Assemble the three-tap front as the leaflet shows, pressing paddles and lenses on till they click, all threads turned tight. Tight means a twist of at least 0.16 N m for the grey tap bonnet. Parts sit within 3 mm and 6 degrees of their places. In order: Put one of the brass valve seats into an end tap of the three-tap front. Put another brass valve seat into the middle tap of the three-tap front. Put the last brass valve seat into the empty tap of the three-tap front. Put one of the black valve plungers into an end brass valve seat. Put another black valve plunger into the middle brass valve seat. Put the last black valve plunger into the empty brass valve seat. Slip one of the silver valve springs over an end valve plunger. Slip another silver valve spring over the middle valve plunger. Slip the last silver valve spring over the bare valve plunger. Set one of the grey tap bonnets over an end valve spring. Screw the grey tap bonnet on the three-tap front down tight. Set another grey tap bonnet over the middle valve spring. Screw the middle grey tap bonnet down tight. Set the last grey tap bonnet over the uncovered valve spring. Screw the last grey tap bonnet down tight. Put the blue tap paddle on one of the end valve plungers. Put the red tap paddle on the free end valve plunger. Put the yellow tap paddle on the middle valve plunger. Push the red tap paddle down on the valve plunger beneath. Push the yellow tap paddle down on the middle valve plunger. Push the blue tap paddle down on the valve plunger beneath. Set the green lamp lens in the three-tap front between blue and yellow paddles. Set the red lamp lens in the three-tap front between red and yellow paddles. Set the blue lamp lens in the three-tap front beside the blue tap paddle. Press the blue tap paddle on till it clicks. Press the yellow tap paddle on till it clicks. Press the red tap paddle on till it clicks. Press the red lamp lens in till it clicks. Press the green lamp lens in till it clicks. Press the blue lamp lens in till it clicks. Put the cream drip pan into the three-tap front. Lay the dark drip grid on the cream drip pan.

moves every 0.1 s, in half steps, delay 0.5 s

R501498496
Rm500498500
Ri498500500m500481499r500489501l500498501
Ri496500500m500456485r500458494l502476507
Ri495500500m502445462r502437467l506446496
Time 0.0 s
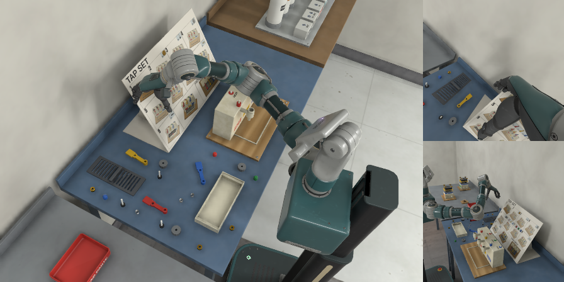C553 R466728457500600500405500531096t515488623i521606624m504606625r487607622l472604602e549724486

R502500498m502460457r503450448l507439468
Ri498500500m502483470l505462455
Rm501496487l501489465
Rm500499494l500501487
Ri500499500m500500495r500501495l500502494
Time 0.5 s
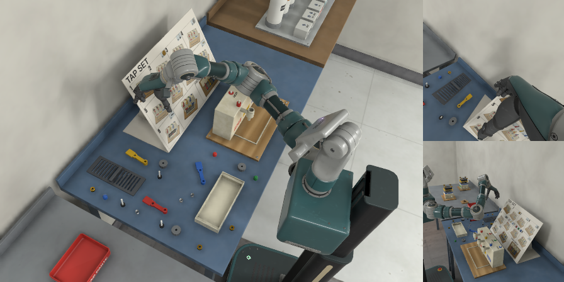C553 R466728457500600500405500531085t515488623i518605624m504571617r487576620l473588608e549724486

R501496496t500506501i500494501
R501494496t500511501i500489501
R503494497t500512501i500486498
Rt500510499i500486492
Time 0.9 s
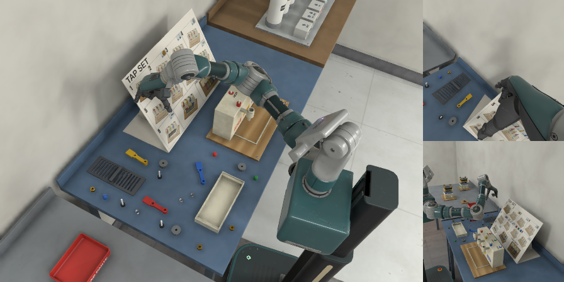C553 R466728457500600500405500531072t515488623i515605624m506543578r490539571l478538563e549724486

Rt500510493i500487484
Rt500513486i501489486
Rt500511484i501490491
Rt501510489i501490498
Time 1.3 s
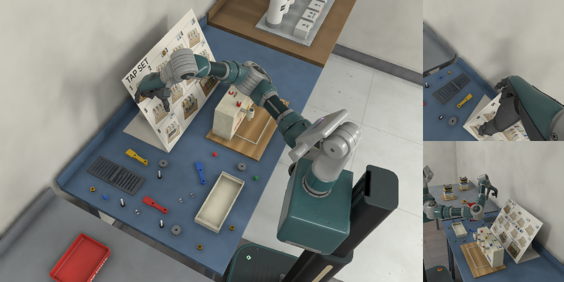C553 R466728457500600500405500531055t515498624i516593625m506544574r490540566l478539560e549723486

R501498496t501511494i500494499
R501496494t501507499i500499500
Rt500507498i501491497m500500499r500500498l500500498
R503498497t500498500i500498500m500500501r500500499l500499500
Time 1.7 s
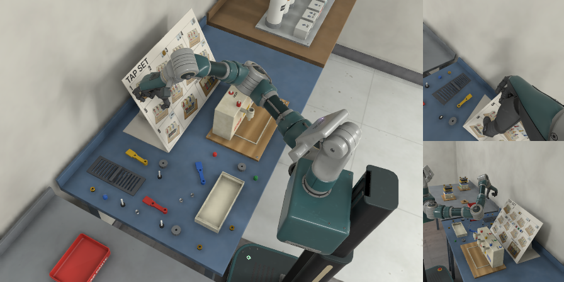C553 R466728457500600500405500531034t516512615i516578609m506544574r490540566l479539560e549723486

Rt501500500m500500501
Rt500502499i500498499m501500500l501500500
Rt500501500i500501500m500500499r500500501l501500500
R501500494498500500500t500504499i500497499
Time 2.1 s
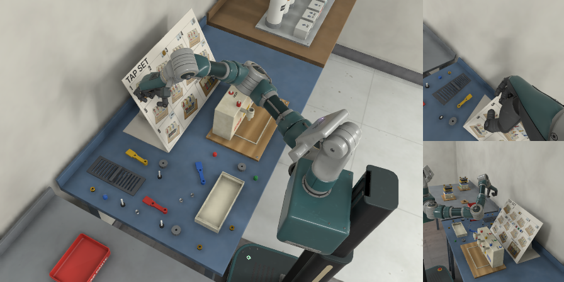C553 R466727457500600500405500531018t517524606i517569607m506544574r490540566l478540559e548723486

R499504485494500499500t500500501i499502501
R495510476488498499500i500502501m500500501e500502500
R491516465482498498500e500502500
R489518457476498497500e495504497
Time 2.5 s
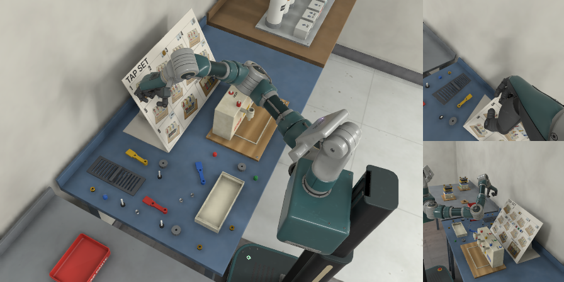C553 R466727457500600500405500531015t517525606i517566607m507544574r490540565l479539559e549723486

R488520444468498495500e495508497
R488524434462500494500e495510497
R488522426455502492500e489512493
R488520417447504488500e489514493
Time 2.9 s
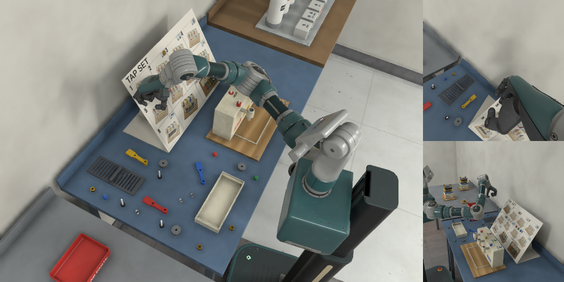C553 R465729452501600492405504530015t517525606i517568608m506543574r490540566l479539560e548723485

R489518413442508485500
R490510409437510481500
R490504409430514476500
R485494411427518469500e495496497
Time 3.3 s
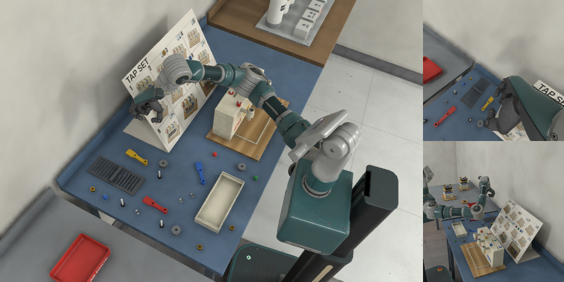C553 R462734438506594465405516527016t517525607i517568608m506544575r490540566l479539560e546725484

R482486416423522462500e498482500
R475474429419528457500
R467474439417530450500e486522489
R455470455416532444500e486508489
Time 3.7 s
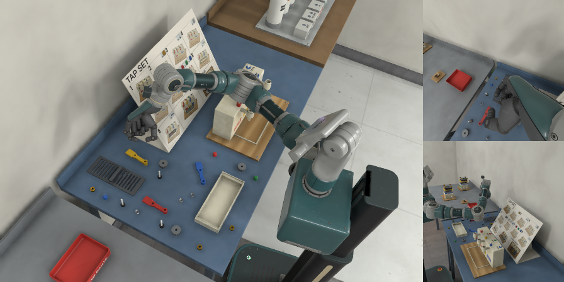C553 R460736421512572432409536522016t517525607i517568608m506544575r490540566l479539560e543729482

R445472471416536438500e488512489
R436480485415538431500e487520487
R422486499414540427500e485520484
R408484508412542427500e475516476
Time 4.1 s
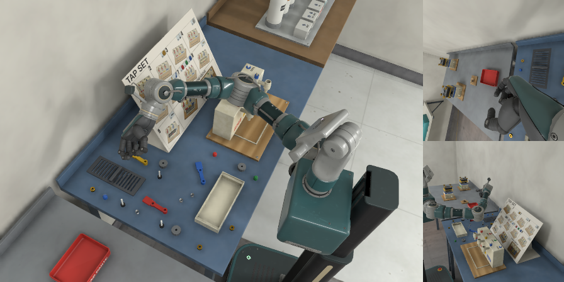C553 R455730403511519402428569505016t517525607i517568608m506544575r490540566l479539560e541731480

R394484515409546424500e468512468
R386490523409550422500e465500463
R388508532409550422500e462498459
R399530539411550422500e466496459
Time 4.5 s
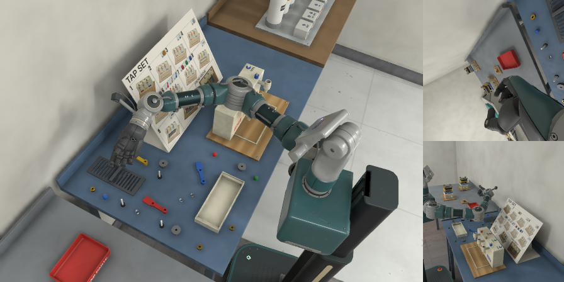C553 R441723398479459411463588469016t517525607i517568608m506544575r490540566l479539560e538734478

R413550542416550426500e467496458
R431560544423552431500e469492458
R450566540432552437500e474492461
R468576532440550441500e474492461
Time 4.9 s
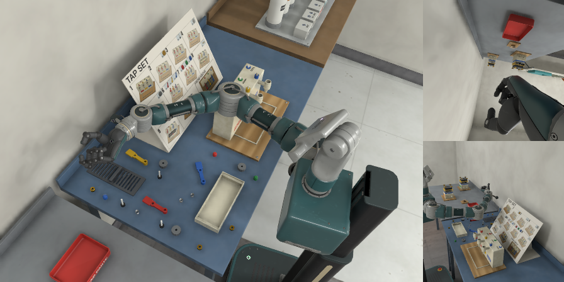C553 R415720405426443464489563424016t517525607i517568608m506544575r490540566l479539560e532735472

R484578523443548446500e474492461
R499576514448546449500
R510574509454544451500
R520570501459540454500e483488467
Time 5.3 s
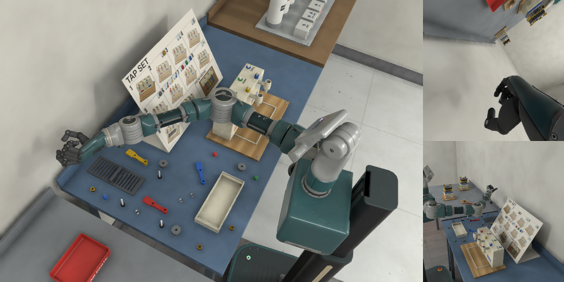C553 R397733417403486520477517404016t517525607i517568608m506544575r490540566l479539560e525734463

R528562494465536457500e484488470
R530552493470532462500
R531548489475528468500e487494475
R529540488480526473500e489490477
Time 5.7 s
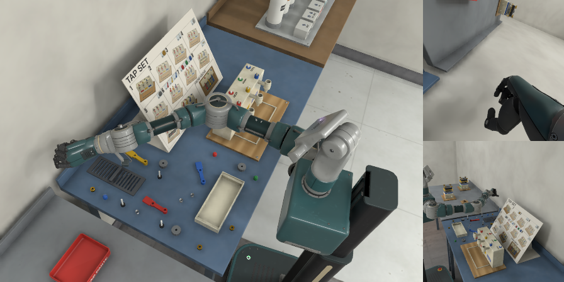C553 R394752423420536547447494415016t517525607i517568608m506544575r490540566l479539560e520733456

R525528487485522476500e489494475
R523522489488516481500e492502482
R517512489491510488500e496500489
R512508494495506493500
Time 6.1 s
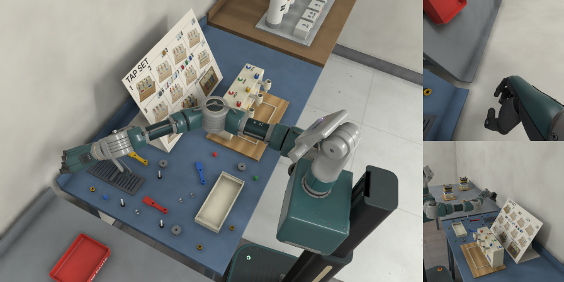C553 R401767423449569550426493433016t517525607i517568608m506544575r490540566l479539560e517732450

hold
hold
hold
R504518499
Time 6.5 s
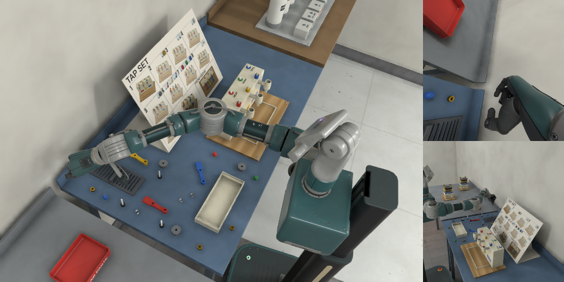C553 R406774421469582547416499446016t517525607i517568608m506544575r490540566l479539560e516730447

R506538499
R504558501
R502568498
R503574497
R503570497
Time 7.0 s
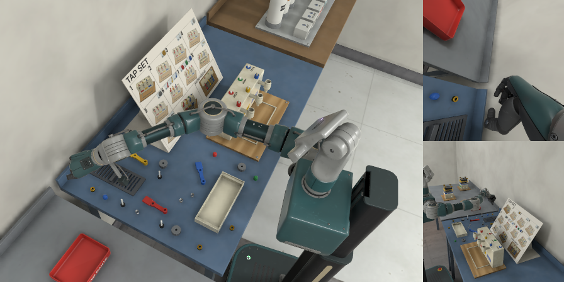C553 R407774420470583547415500447016t517525607i517568608m506544575r490540566l479539560e515730446

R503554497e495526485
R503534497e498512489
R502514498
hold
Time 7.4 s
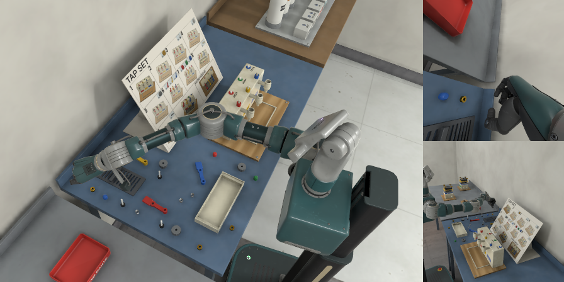C553 R407787421470583547415500447016t517525607i517568608m506544575r490540566l479539560e516738446

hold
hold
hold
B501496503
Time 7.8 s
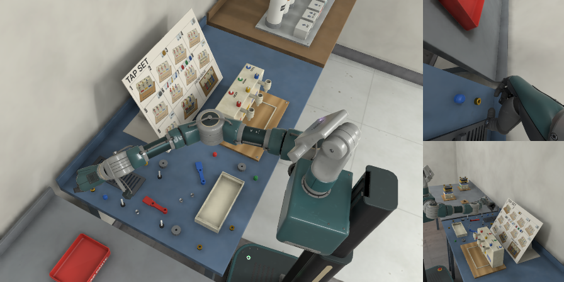C553 R407797421470583547415500447016t517525607i517568608m506544575r490540566l479539560e516741444

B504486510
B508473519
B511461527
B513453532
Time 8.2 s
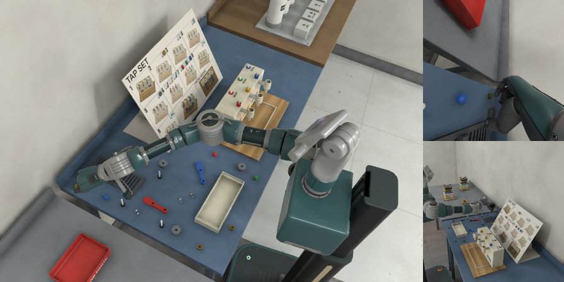C553 R407798421470583547415500447016t517525607i517568608m506544575r490540566l479539560e516742444

B514449534
B514451533
B513458530
B510468523
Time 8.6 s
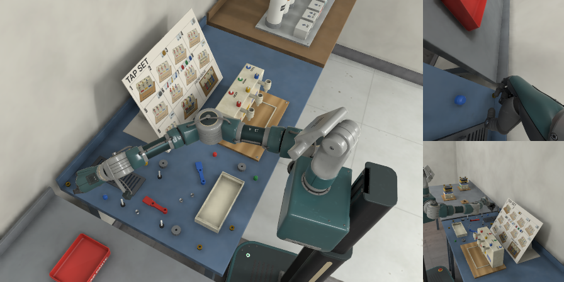C553 R406798421468583546417500444016t517525607i517568608m506544575r490540566l479539560e512742450

B506481514
hold
hold
hold
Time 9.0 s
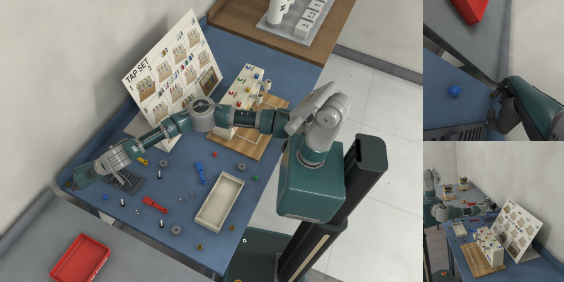C553 R403798424465583543423500437016t517525607i517568608m506544575r490540566l479539560e507742461

hold
hold
hold
hold
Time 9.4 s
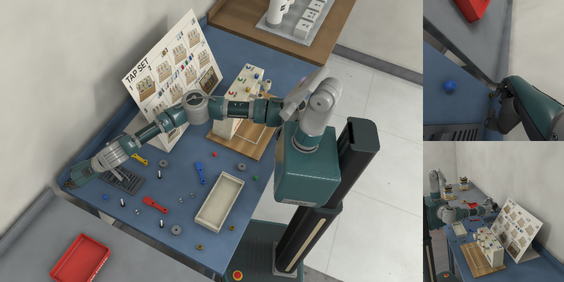C553 R400798425463583541426500433016t517525607i517568608m506544575r490540566l479539560e503741466

hold
R489492493500494500500
R476490490500488500500
R474496490500488500500
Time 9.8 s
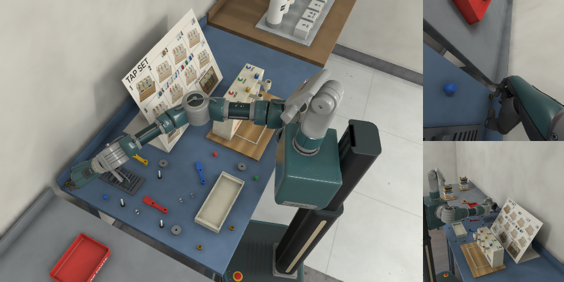C553 R400798425463583541426500433016t517525607i517568608m506544575r490540566l479539560e503742466

R483508492500490500500
R493508496
hold
hold
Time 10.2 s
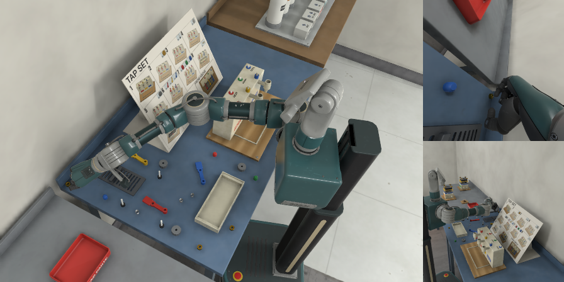C553 R400797424462583541427500432016t517525607i517568608m506544575r490540566l479539560e503742465

hold
hold
R506498499498508500500
R510496500496518501500
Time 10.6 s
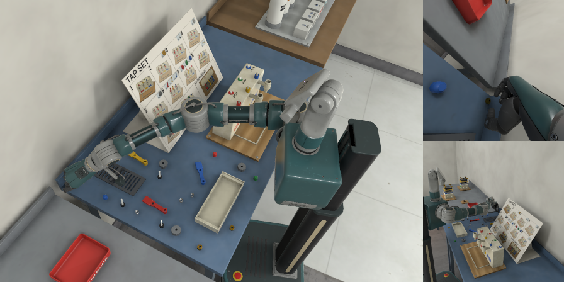C553 R395798423460583538432500427016t517525607i517568608m506544575r490540566l479539560e502743459

R514494503494530501500
R518496504491538502500
R518496504489542502500
R516496504489544504500
R516496504491544504500
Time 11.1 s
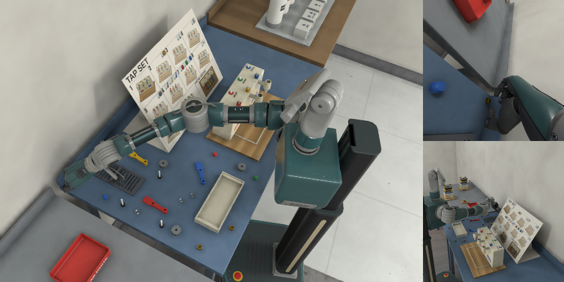C553 R395798423460584538430500428016t517525607i517568608m506544575r490540566l479539560e502743459

R516496504491544504500e499498477
R518496504491544504500e498496475
R518496504492542506500e498498475
R514496503495532505500
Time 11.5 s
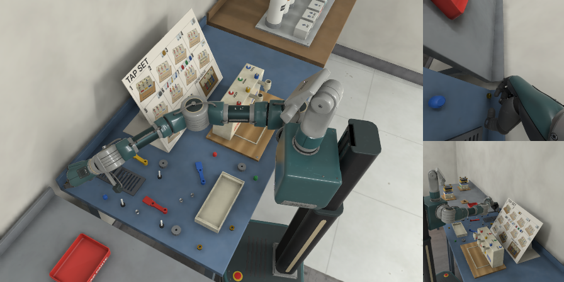C553 R398797425471586542412494452016t517525607i517568608m506544575r490540566l479539560e502742460

R510496502497520503500
R506498501500510502500
hold
R502498498500500500500
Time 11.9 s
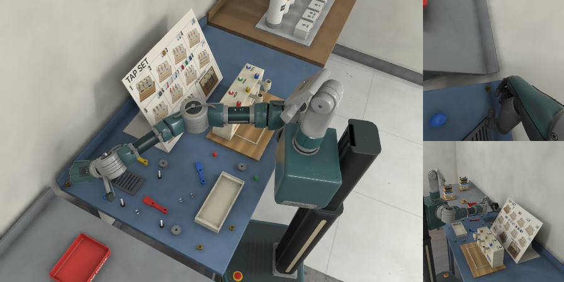C553 R401797426481588543403490479016t517525607i517568608m506544575r490540566l479539560e502741457

hold
hold
Rt513507503i499507503m500500505r500500501
Rt536524500i500531510m498511531r499500517l500499504
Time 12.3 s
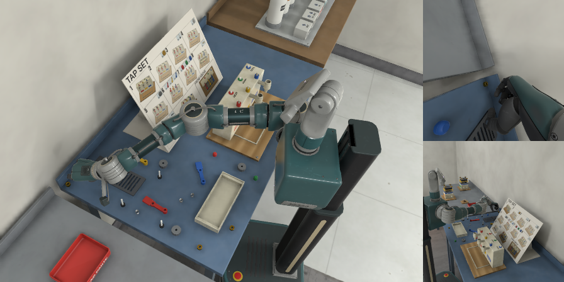C553 R403797427486589543401486496016t517525607i517568608m506544575r490540566l479539560e502741454

Rt547542489i504556502m497554550r496527548l496507529
Rt535555474i507558490m498597528r491578546l487540544
Rt506556467i509541481m500596493r493597514l478575524
Rt490540474r496575483l484574496
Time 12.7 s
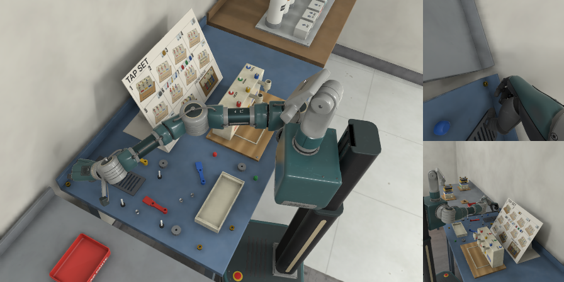C553 R403797426486589543401486496015t520526608i517570609m506543576r490540566l479539560e502741454

Rt489519487i503504496m501513492r501524488l496543483
Rt493503500i502496504m500494505r501503497l501510493
Rt495492511i503490509m500448521r501478513l501494504
Rt490484517i503479516m501405496r504426509l506461516
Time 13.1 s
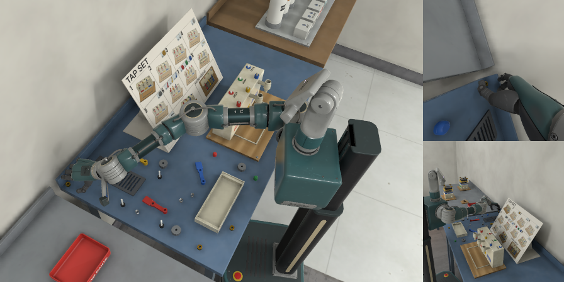C553 R404796426486589543401486496034t570584586i523636605m503630620r482610619l463576605e502741454

Rt481480516i502476516m501407455r507404471l515426495
Rt479484510i500482511m501445442r506431444l516431463
Rt485494502i500490505r503475450l520465452
Rt494496502i500495502l506494470
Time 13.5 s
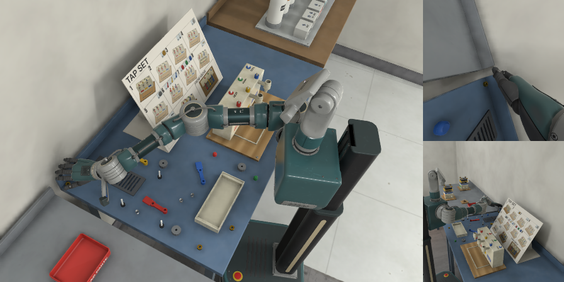C553 R403797427486589543401486496019t557600578i527636605m504632619r483632609l460616591e502741454

Rt499497501m500500494r500500495l499500489
R502500498m500501495r500501495l500501496
R500508502t500498500
R495516505
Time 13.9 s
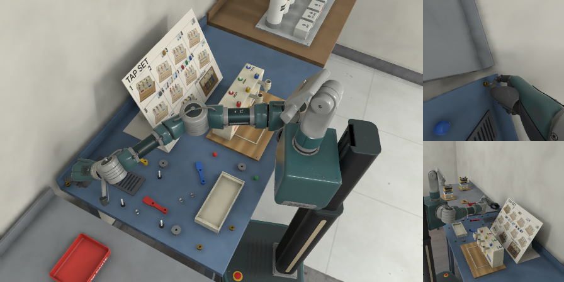C553 R403797427486589543401486496000t534581594i529612621m505539571r490537567l479537566e502741454

R493518505500502500500
R493520503
R498522502
R500520502
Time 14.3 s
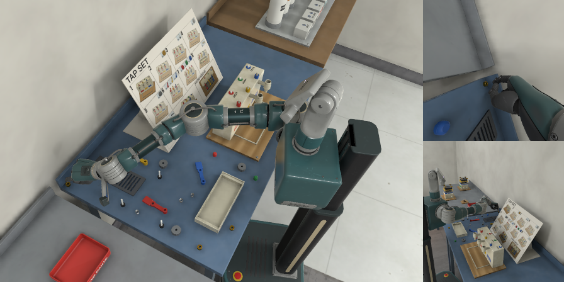C553 R403797427486589543401486496000t533578595i529610621m505540564r490538559l478538554e502742454

R502516500
R502512498
hold
R504504499
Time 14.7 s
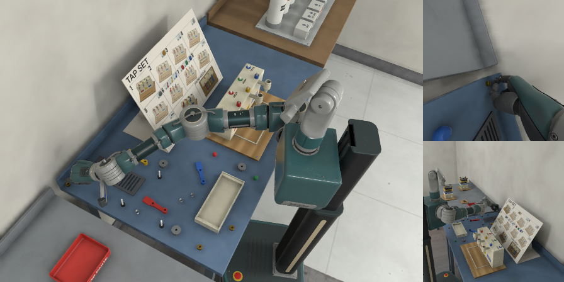C553 R401802428487589543401487497000t533578594i529610621m505540564r490538559l478538554e502745451

hold
hold
hold
R506502499
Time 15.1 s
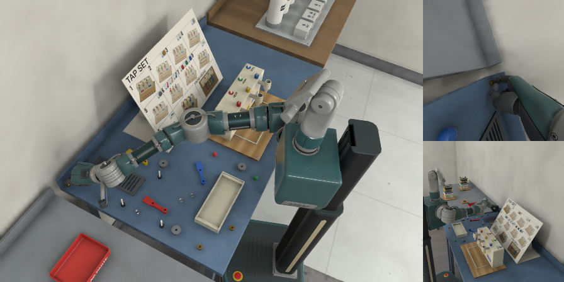C553 R401804428486589543401486497000t533578594i528611621m505540564r490538559l478538554e502746450

R512502501i501498501
R519502498
R525500498
R532500495i502496501
R538500494
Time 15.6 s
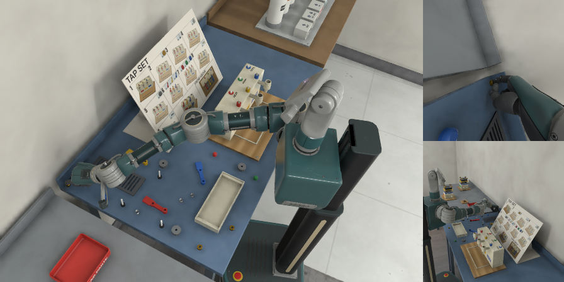C553 R401804428486589543401486497000t533578594i528611621m505540564r490538559l478538554e502746450

R543500493i501496501
R544502494i501495501e505496532
R544502494e504496528
R543502493i501495502e503494523
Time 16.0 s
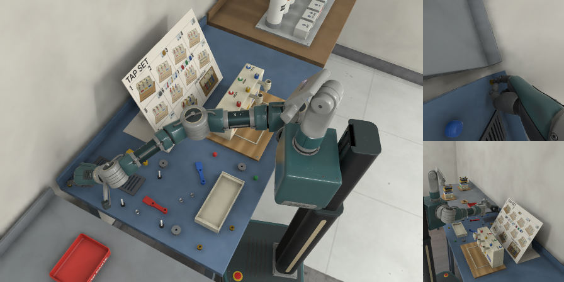C553 R404805427486589543401486497000t533578594i528612621m505540564r490538559l478538554e502746454

R540502495i500495502
R534500493
R528502496i500496501
R521502497
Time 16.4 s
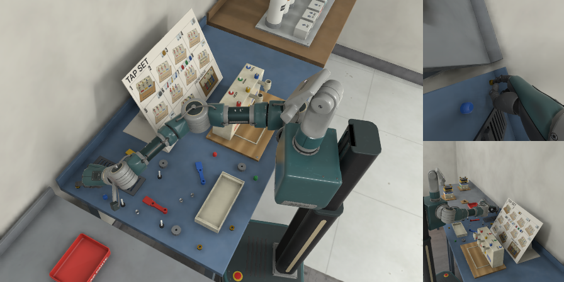C553 R412804426485589543401485497000t533578594i529611621m505540564r490538559l478538554e503745462

R513500497i501497501
R507500497i501498501
R502494498i501499501
R502488500498500498500i501498501
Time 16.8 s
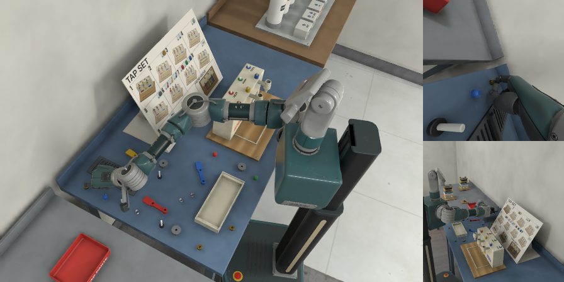C553 R420804425485589543401485497000t533578594i529608621m505540564r490538559l478538554e504744468

R502482500493498494500i500499501
R500478500485498493500i500501500
R500476500480498489500i499503499
R500478502476498488500
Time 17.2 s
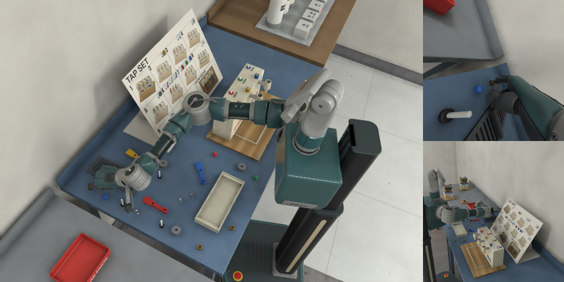C553 R422804425486589543401486497000t533578594i529608622m505540564r490538559l478538554e504744468

R500478502476498488500
R502480502476498488500
R500480502480500489500
R500484502483500492500
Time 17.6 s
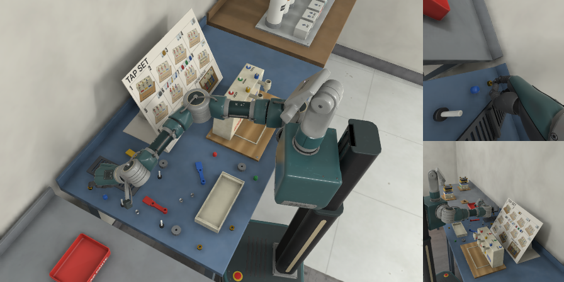C553 R422801425489593536401490497000t533578594i529608623m505540564r490538559l478538554e505743472

R500488498491500496500
hold
hold
R502500498500500500500
